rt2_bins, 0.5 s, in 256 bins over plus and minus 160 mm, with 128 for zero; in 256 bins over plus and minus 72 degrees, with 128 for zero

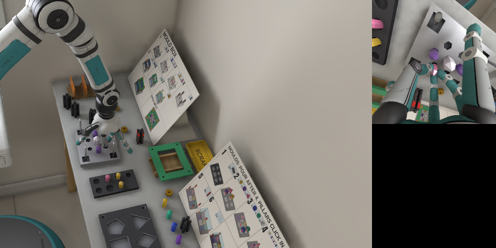R 496 95 55, 0 0 -100, 44 90 0, 10, tips 0 -13 147, 97 -32 142, 8 10 146, -8 11 147, -100 -33 140. Base. Camera 204 -952 1335, 36 60 -72, 92 -36 15

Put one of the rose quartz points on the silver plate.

0 128 128 120 128 128 131 255 128 128 128 128 128 128 128 128 128 128 128 128 128 128 128 128 128 128
